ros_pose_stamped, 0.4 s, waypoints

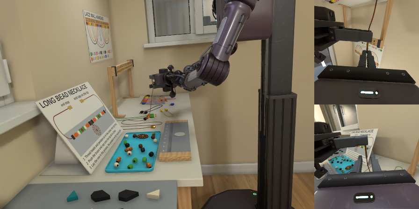R 467 -175 191, 71 71 0, 71 -71 0, 25. L 467 -170 244, 71 -71 0, 71 71 0, 3. Base. Camera 305 1141 417, 11 -96 -24, -99 -9 -8
right_pose: {position: {x: 0.4666, y: -0.1754, z: 0.1912}, orientation: {x: -0.653, y: -0.269, z: -0.654, w: 0.272}}
right_gripper: {position: 0.0248}
left_pose: {position: {x: 0.4668, y: -0.1697, z: 0.2445}, orientation: {x: 0.272, y: 0.654, z: -0.270, w: 0.653}}
left_gripper: {position: 0.0034}
base: {forward: 0.0000, left: 0.0000, turn_left: 0.000}

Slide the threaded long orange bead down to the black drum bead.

right_pose: {position: {x: 0.4669, y: -0.1755, z: 0.1911}, orientation: {x: -0.653, y: -0.269, z: -0.654, w: 0.272}}
right_gripper: {position: 0.0000}
left_pose: {position: {x: 0.4672, y: -0.1696, z: 0.2443}, orientation: {x: 0.272, y: 0.654, z: -0.270, w: 0.653}}
left_gripper: {position: 0.0000}
base: {forward: -0.0002, left: 0.0002, turn_left: 0.000}
